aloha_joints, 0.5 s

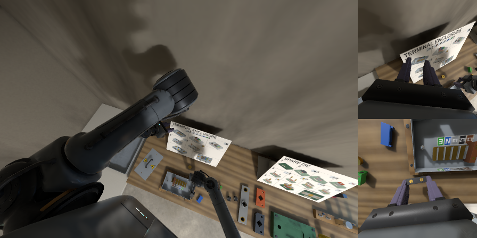R joints 7 19 -56 83 -44 -68 76, 256 -74 69, 0 -5 -100, -38 92 -4, 45. L joints 97 -19 147 129 73 -58 -50, 396 231 337, 61 -25 -75, -36 -93 1, 32. Torso joints 757. Base. Camera 210 35 1018, 35 24 -90, 57 -82 0
[1.699, -0.323, 2.560, 2.246, 1.281, -1.007, -0.865, 0.34, 0.124, 0.333, -0.984, 1.456, -0.769, -1.187, 1.321, 0.48, 0.757, 0.000, 0.000, 0.000]

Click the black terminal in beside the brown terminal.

[1.699, -0.324, 2.560, 2.246, 1.280, -1.008, -0.864, 0.34, -0.240, 0.201, -0.577, 1.583, -0.673, -1.097, 1.783, 0.38, 0.757, 0.000, 0.000, 0.000]
